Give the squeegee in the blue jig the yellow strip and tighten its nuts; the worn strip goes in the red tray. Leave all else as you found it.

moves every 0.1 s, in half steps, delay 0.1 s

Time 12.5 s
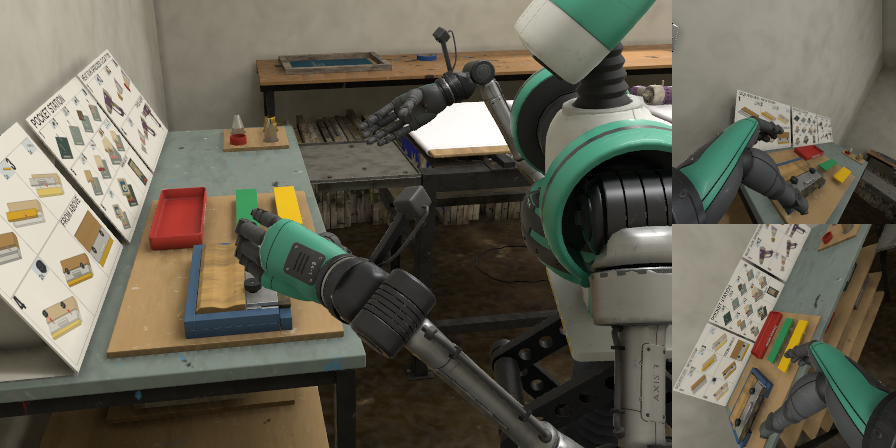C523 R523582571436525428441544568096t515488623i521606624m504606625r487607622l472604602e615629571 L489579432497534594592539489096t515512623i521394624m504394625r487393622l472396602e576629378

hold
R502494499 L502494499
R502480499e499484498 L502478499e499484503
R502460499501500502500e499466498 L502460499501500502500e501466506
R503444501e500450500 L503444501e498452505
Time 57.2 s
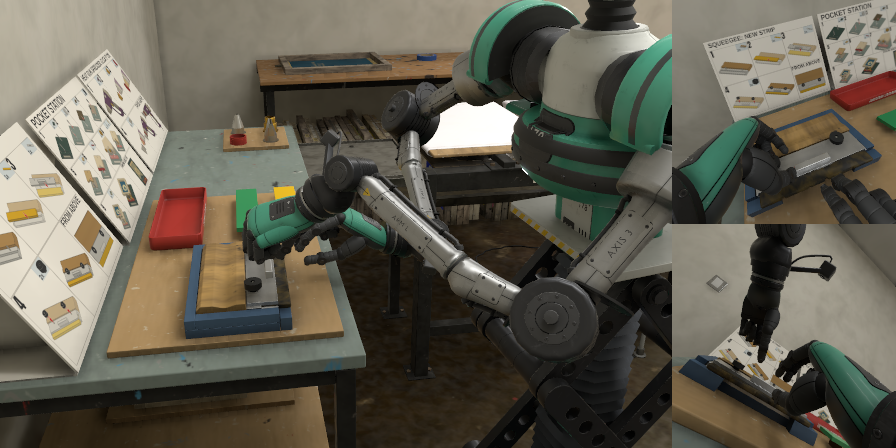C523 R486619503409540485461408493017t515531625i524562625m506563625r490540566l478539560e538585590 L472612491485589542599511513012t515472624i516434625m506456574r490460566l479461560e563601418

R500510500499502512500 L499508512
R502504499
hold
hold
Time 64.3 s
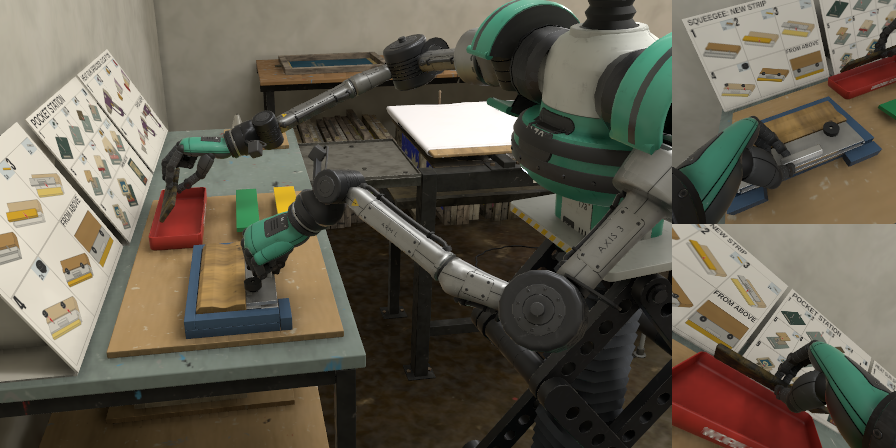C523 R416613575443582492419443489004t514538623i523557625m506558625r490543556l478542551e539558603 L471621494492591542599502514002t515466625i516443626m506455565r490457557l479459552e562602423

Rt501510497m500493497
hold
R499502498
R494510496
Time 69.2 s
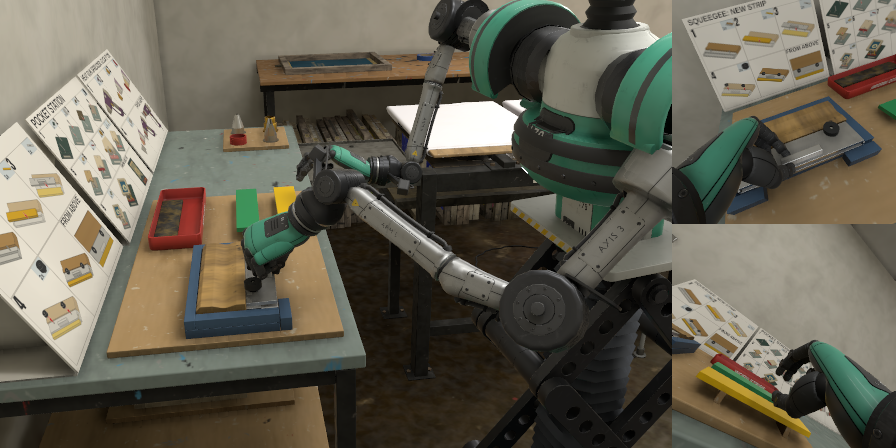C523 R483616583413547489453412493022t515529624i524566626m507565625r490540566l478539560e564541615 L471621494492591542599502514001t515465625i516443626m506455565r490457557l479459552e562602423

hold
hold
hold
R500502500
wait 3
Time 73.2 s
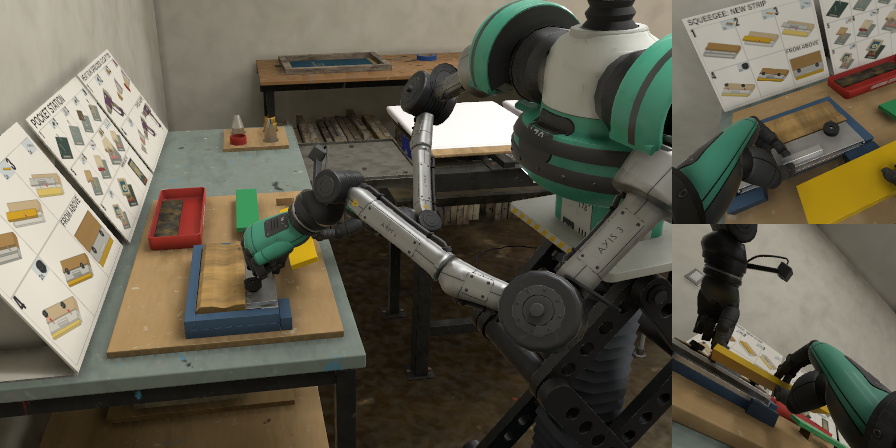C523 R486617525407535488465406495004t515536624i524555625m507556625r490542556l478542551e549577603 L471621494492591542599502514001t515465625i516443626m506455565r490457557l479459552e562602423

R507506421499500503500
R505504432
R502504449
R502502464
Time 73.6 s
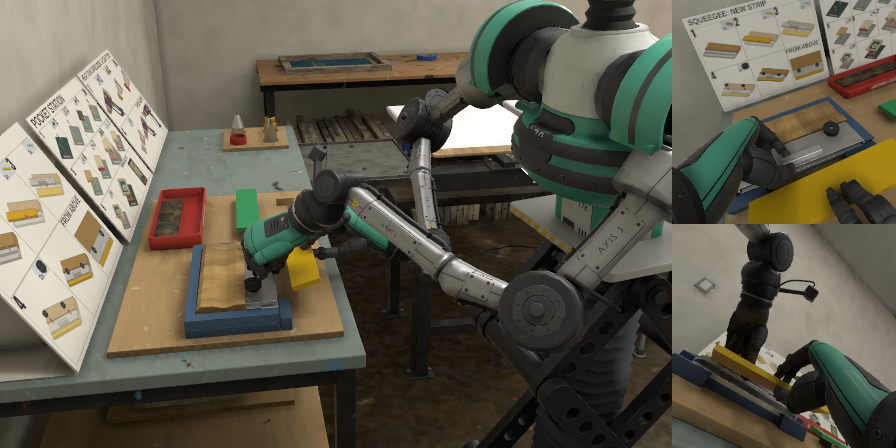C523 R487619507407533488467406495004t515536624i524555625m507556625r490543556l478542551e546589593 L471621494492591542599502514001t515465625i516443626m506455565r490457557l479459552e562602423

R502500479501498502500 Lt501492497r500501501
hold
hold
hold
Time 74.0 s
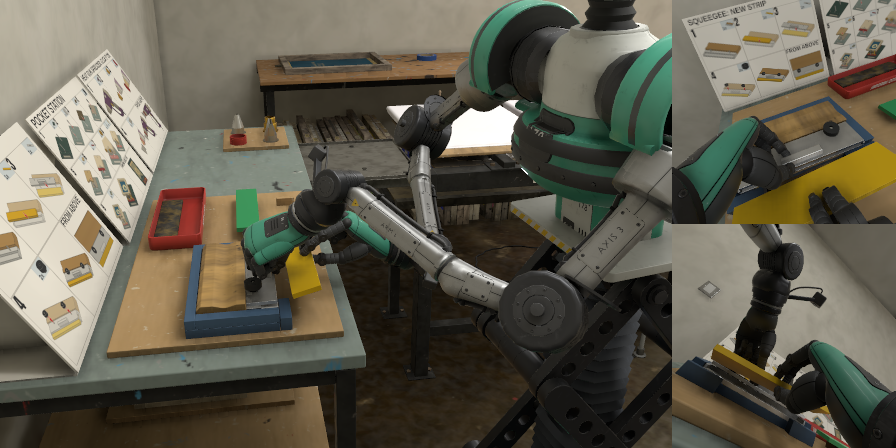C523 R487619503406533487468406495004t515536624i524555625m507556625r490543556l478542551e545592589 L471621494492591542599502514001t515465624i516443626m506455565r490458558l479459553e562602423

R498504501497502499500e493500494
R496510500496502500500
R491518500494504501500
R491526500493504499500
R491528500495504498500
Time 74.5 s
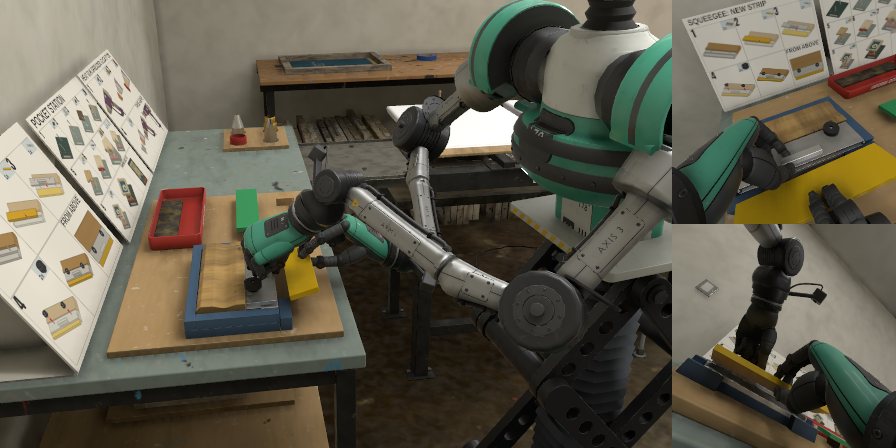C523 R486621504406532488468405497004t515536624i524555625m507556625r490543556l478542551e544593588 L471621494492591542599502514001t515465624i516443626m506455565r490458558l479459553e562602423

R494524501497504499500
R496520500
R498516501
R498514501
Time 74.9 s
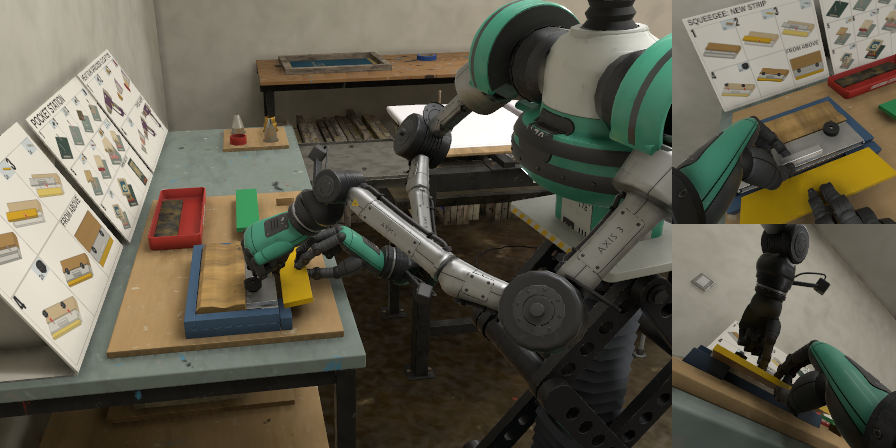C523 R485626503406532489467406501005t515535624i524555625m507556624r490543556l478542551e544596585 L471621494492591542599502514001t515465624i516443626m506455565r490458558l479459553e562602423

R498510501499500498500t503513496m499495499
R497510499
hold
Lt501491497i501509497r500499499
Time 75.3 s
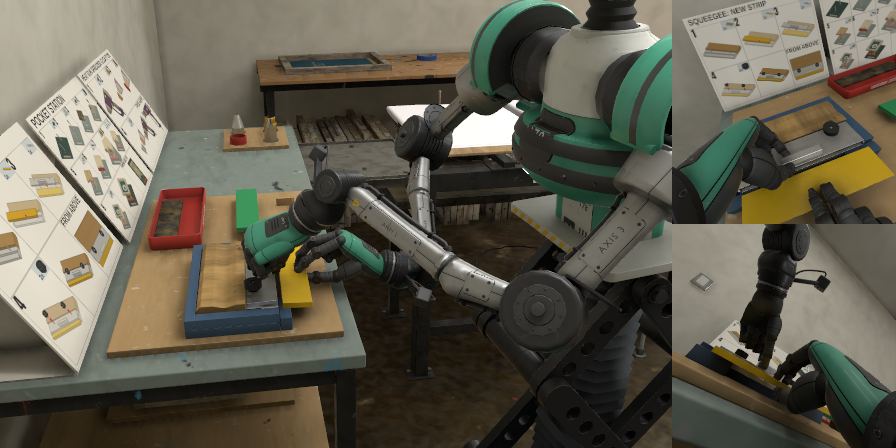C523 R485627504406532489468405502006t515535624i524555625m506557625r490543556l478542551e544596584 L471621494492591542599502514001t515465624i516442626m506455565r490458558l479459553e562602423

Lt501492498i501508498
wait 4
L497498499
hold
hold
Rt502513496m499493497 Lt501490497i501509497
Lt502489496i502510496m500500499r500500499l500500499
Lt502487496i502512496
Rt502511497i498494498m500495498 Lt502485495i503513495m500500498r500500498
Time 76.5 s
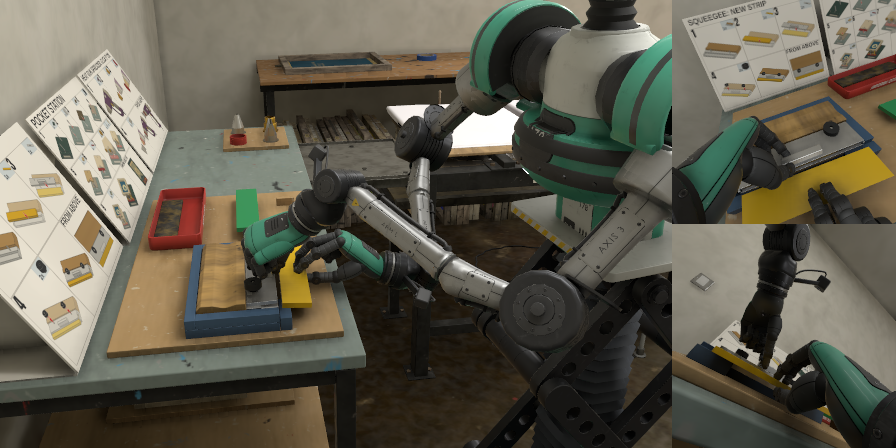C523 R485627503406532489468405502006t514535624i524555625m506557625r490543556l478542551e544597584 L471620494492591542599502514001t515465624i516443626m506455565r490457558l479459552e562602423

Rt502509497i499495498 Lt502484495i503515495
R496506500t502508498m500496499 Ll500499499
R494506501t502507498i499496499
R494504501m500497499 Li501515494
Rt501506498r500500501l501500501
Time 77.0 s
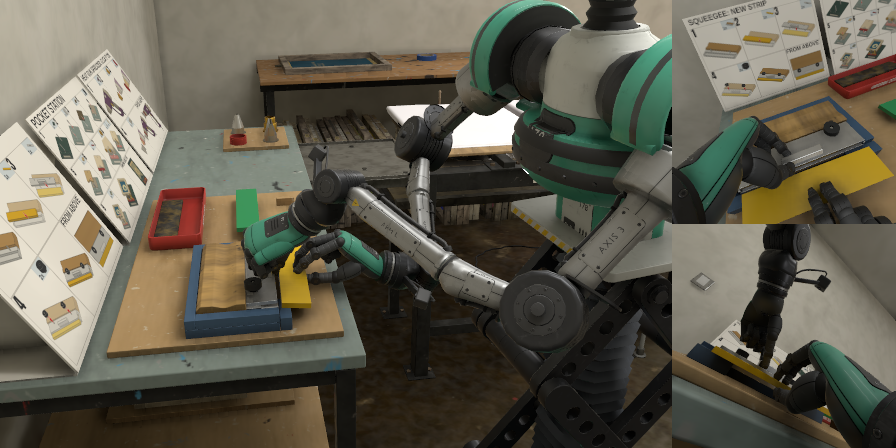C523 R484627503406532489468405501007t515534624i524556625m506557625r490543556l478542551e544597584 L471621494492591542599502514001t516465624i517443626m506455563r490457556l478458551e562602423

R496504500i499496499
Rl501499501
Ri499497499r500500501l500499501
hold
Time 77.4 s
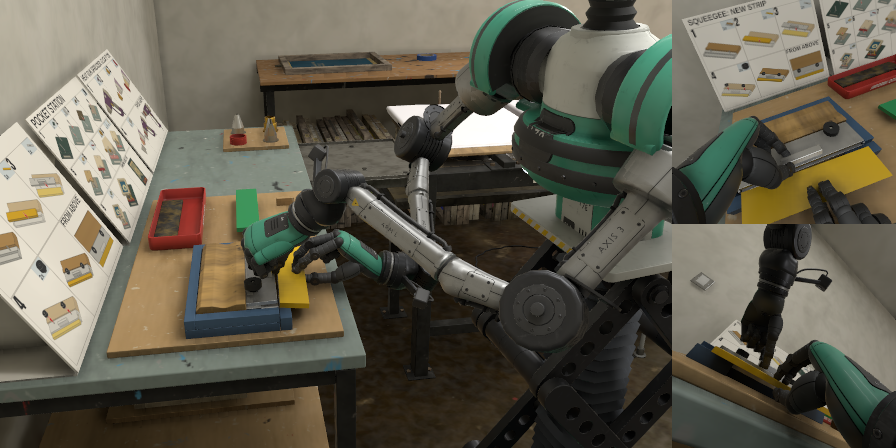C523 R484627503406532489467405502008t515534624i524556626m506557625r490542557l478541552e544597584 L471620494492591542599502514001t515465624i516443626m507455563r490457556l478458551e562602423

Rr500500501
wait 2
R496504502
hold
R494502501
R492504497
R491504495
R491504495
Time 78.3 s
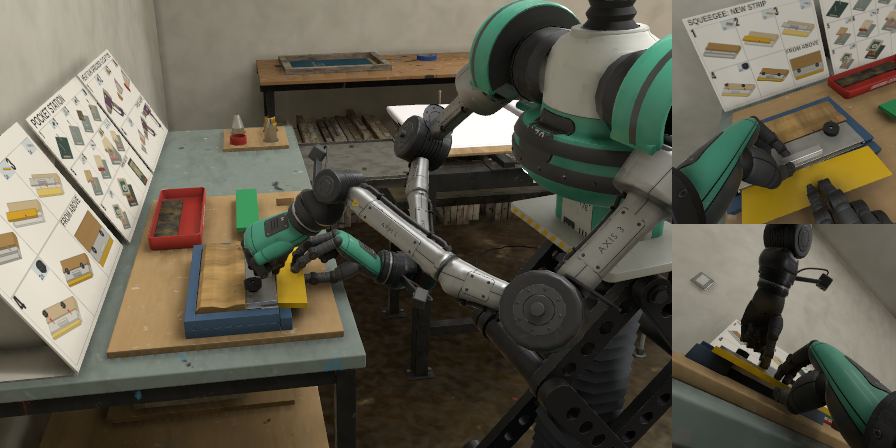C523 R483627503406532489467405502007t515534624i523556626m506557625r490542558l478541552e544597584 L471620494492591542599502514001t515465624i516443626m507455563r490457556l478458551e562602423

R489504496t500505499l501500501
R488504497
R488504499
R491506500
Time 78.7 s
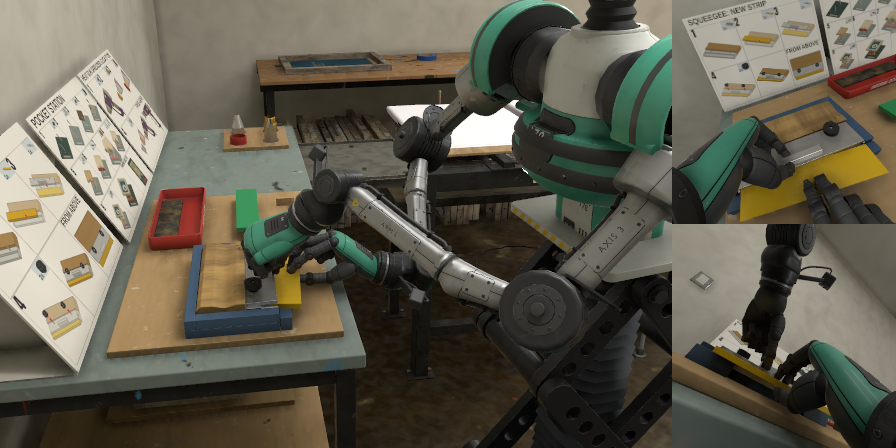C523 R482627502406532489467405502007t515535624i523556626m506557625r490542558l479541553e544597583 L471620494492591542599502514001t515465624i516443626m507455563r490457556l478458551e562602423

hold
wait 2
R500504500t500506498i499494498m500495498
R504504498r500500499l500500499
R503506497r500500498l500501498
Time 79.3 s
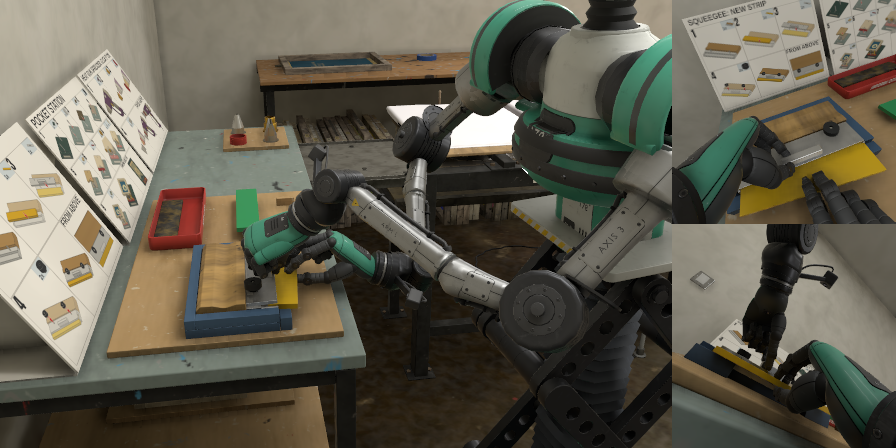C523 R481627502406532489467406502007t515535624i524557626m507558625r490542558l479541553e543597583 L471620494492591542599502514001t515465624i516443626m507455563r490457556l478458551e562602423

R500506496r500501498
R496506495
R492504497
R488506499
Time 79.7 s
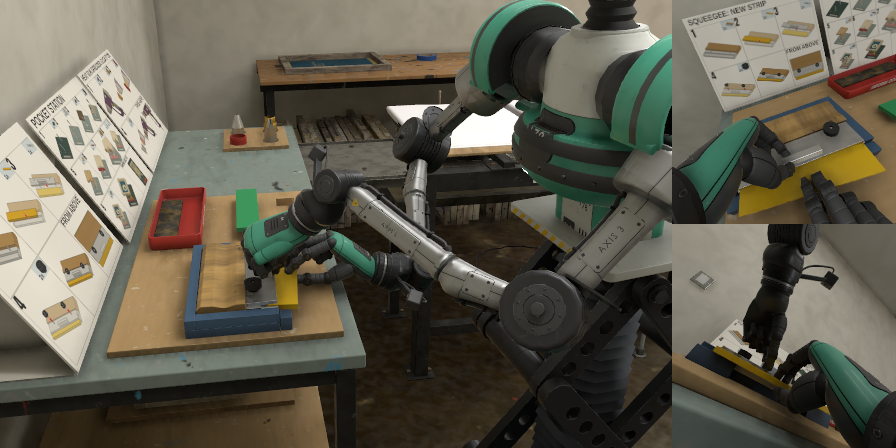C523 R481627502406532489467405502007t515535624i524557626m507558625r490543557l478542551e543597582 L471620494492591542599502514001t515465624i516443626m507455563r490457556l478458551e562602423

R487506499
hold
hold
hold
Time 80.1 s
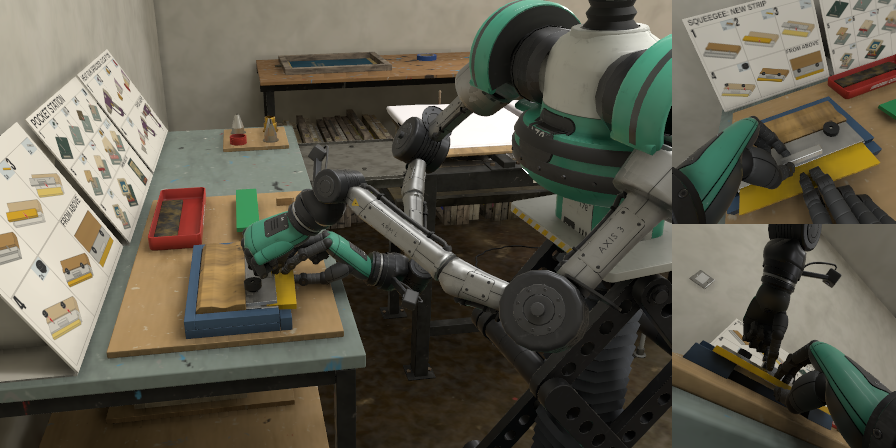C523 R479627502406532489467405502006t514535624i524556626m507558625r490543556l478542551e543597582 L471620494492591542599502514000t515465624i516443626m507455563r490457556l478458551e562602423

R495506498t501508498i499494498m499494498
R493504499t501511496i499492497m499493497
R488504499t501512496
R487502499
R488502499
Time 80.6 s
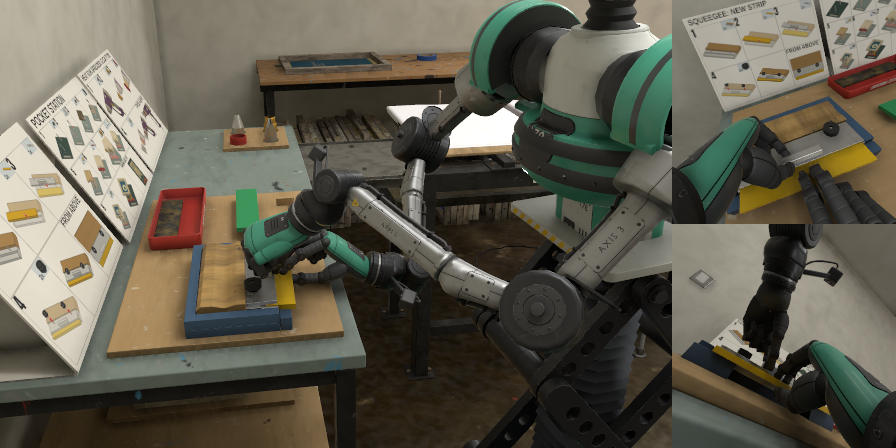C523 R478627502406532489467405502006t514536624i524556625m506557625r490543556l478542551e543597582 L471620494492591542599502514000t515465624i516443626m507455563r490457556l478458551e562602423

R491502500t501509497i498494498m500495498 Lt502488496i502511496
Rt500503499i499498499m500498499 L500498500499500503500t501496499i501504499
R498502501t500499500i500501500m500501500 L500498500500500504500t500501500i500499500
R505502502502500499500t500499500i501502500m500502500 L501496497500500509500t500501500i500499500
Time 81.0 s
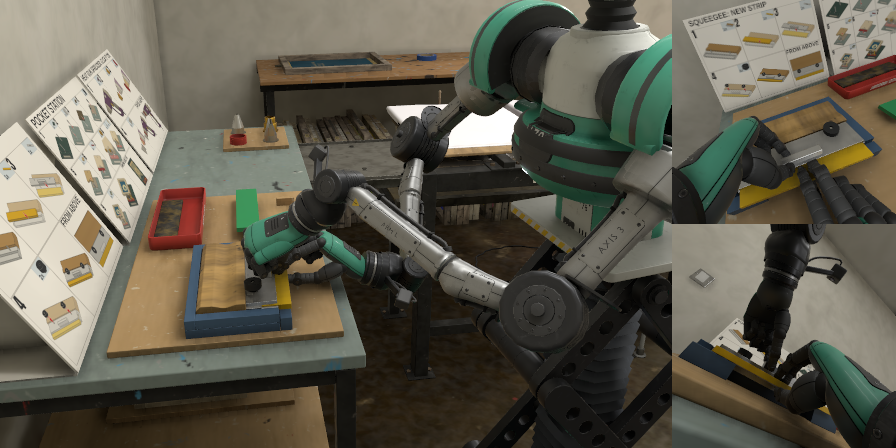C523 R477627502406532489467406501006t514535624i524556625m506557625r490543556l478542551e542597582 L471620494491591541599503514001t515465624i516443626m507455563r490457556l478458551e562602423

R512502503504498500500t500498500i500502500m500502500 L503490497499500512500t500501500i499498500
R523500503507498501500t500498500i500502500m500502500 L504480489498500510500t500502500i499497500
R528496505507498501500t500498500i500502500m500503500e501492513 L505466482500502509500t500501500
R526490504504498500500m500502500 L509450466502506505500t500507500i499492500m500500502r500502502l500501501e503490462
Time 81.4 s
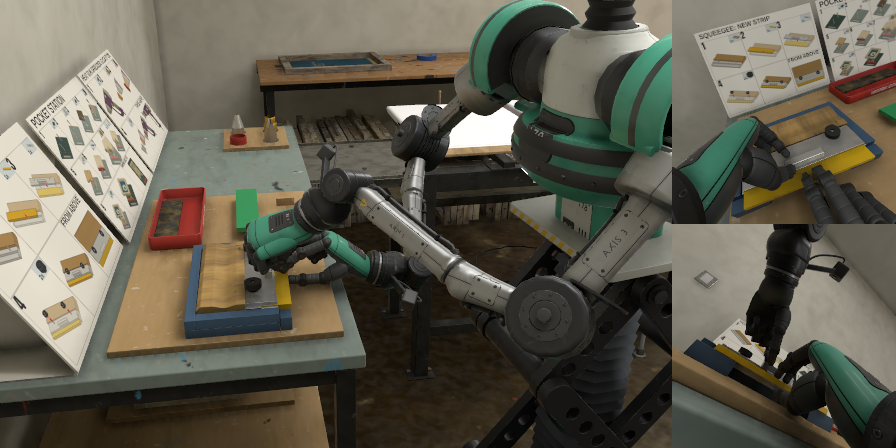C523 R480627502406533489467406498012t514533624i524560626m506560625r490543556l478542551e543596583 L471617493485590541598510514005t515468625i515440626m507455563r490457556l478458551e563603422

R517482504503498501500i500503500r500499501l500499501 L514442448505510502500t500505499m500501507r500502506l501502505e507486447
R509480500503498501500t501499500r500499502l500500503 L520436426509516500500i500495499m500500505r500500505l501503505e517482429
R502482499r500497504l500498505 L527440412512520501500t500501500i500499499m500500503r500501503l501502505
R497488497i499501500m500501500r500498506l500499503 L531446401506520508500m500502504r500500502l500500503
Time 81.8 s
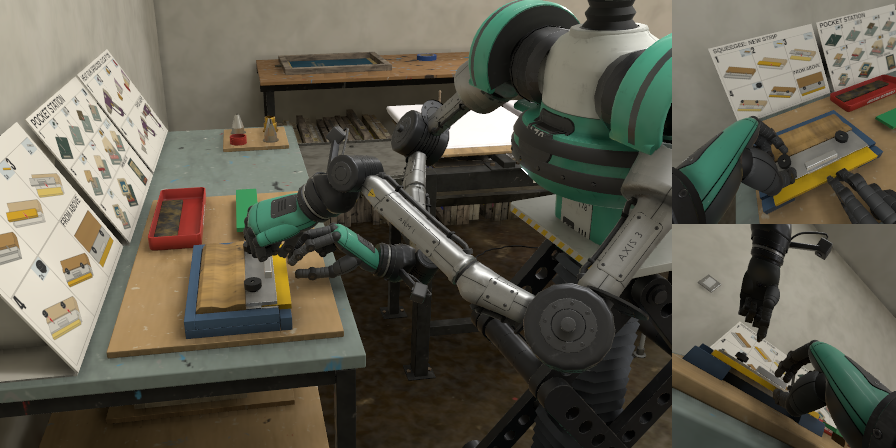C523 R483624503406533489468405495015t514532624i524562626m506562625r490542558l478541553e543594586 L474606482486588545599512507013t515473624i515433626m507456568r490459561l479461555e565601412

R493494499r500500504l501497504 L535456400498520516500m500502504r500500502l500500503
R488500499r500500504l501499503 L537468401489516525500m500501504r500500502
R487500499 L536478403483512531500r500500502
R486500498r500500502l500500502 L537486405479508537500r500500502l501500501
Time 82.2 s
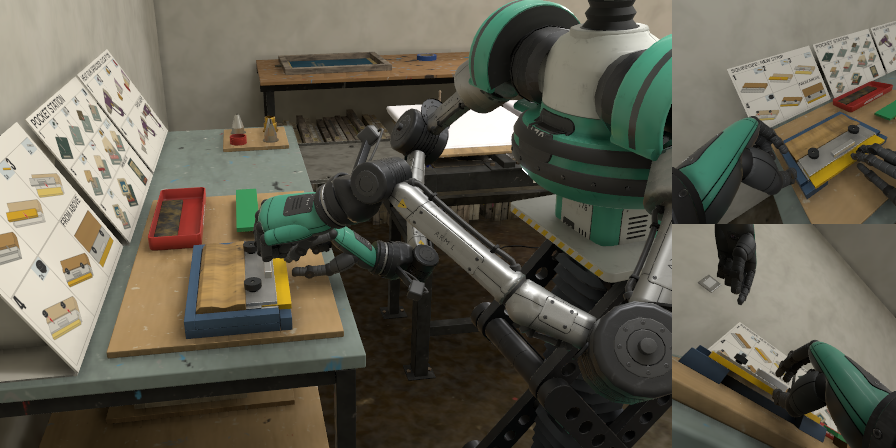C523 R481623503406533489468405495016t515531624i523563626m506563625r490541563l479539558e543594586 L480598464482587546597523496013t515473625i515433625m507458572r490459563l478461558e576597395

R486500498r500500502 L537488405476508541500m499499501r500500502
R488500497l500500501 L538490407475506542500
R491500500 L536492408474506540500m500499501
R494500501 L533494416477506536500
